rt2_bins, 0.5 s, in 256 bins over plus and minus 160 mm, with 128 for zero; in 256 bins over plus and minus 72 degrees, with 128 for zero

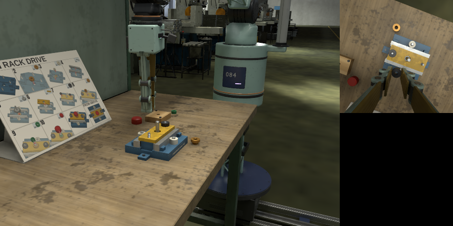R 996 -70 132, -1 0 -100, 98 22 -1, 25. Base. Camera 1849 387 401, -87 -39 -30, -41 91 1

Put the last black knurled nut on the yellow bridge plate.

0 171 152 125 128 127 200 232 128 128 128
